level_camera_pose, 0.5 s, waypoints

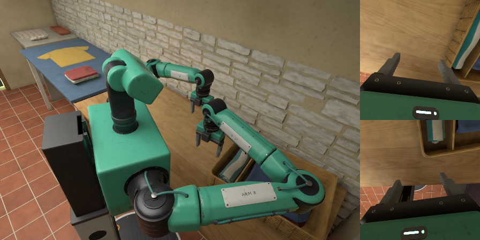R 147 661 645, 1 100 0, 79 0 -61, 90. L 133 660 892, 2 100 0, 79 -1 -61, 90. Base. Camera 915, 2 62 79, 100 -4 0
R537665411501600500579500439090 L533665473502600500579499439090 B500500500

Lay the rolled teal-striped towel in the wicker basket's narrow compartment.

done
